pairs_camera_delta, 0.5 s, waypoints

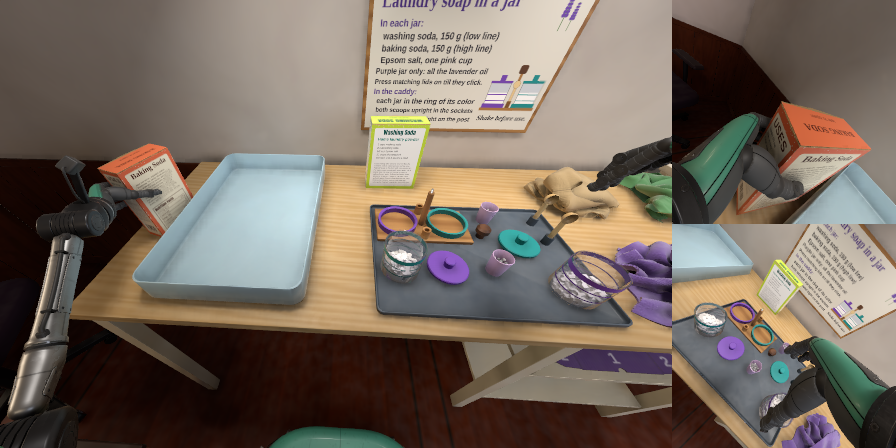R 412 -21 314, 0 72 69, -21 -68 71, 96, tips 15 -12 123, 21 106 124, 4 106 125, -13 107 122, -28 104 102. L -506 -92 614, 29 -29 91, 95 22 -23, 67, tips 15 -1 124, 21 -82 125, 4 -84 125, -12 -82 121, -27 -87 110. Base. Head 3 37. Camera 497, -1 -72 -70

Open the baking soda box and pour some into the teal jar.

R: position x=+0 y=+0 z=+0 thumb thumb_x=+0 thumb_y=+0 thumb_z=+0 index index_x=+0 index_y=+0 index_z=+0 ring ring_x=+0 ring_y=+0 ring_z=+0 | L: position x=+0 y=+0 z=+1 rotation rx=-0.1 ry=+0.1 rz=+0.0 grip=-10 thumb thumb_x=+0 thumb_y=+0 thumb_z=+0 index index_x=+0 index_y=+10 index_z=+0 middle middle_x=+0 middle_y=+10 middle_z=+0 ring ring_x=-1 ring_y=+4 ring_z=+1 little little_x=-1 little_y=-4 little_z=-1 | base forward=+0 left=+0 turn_left=+0.0
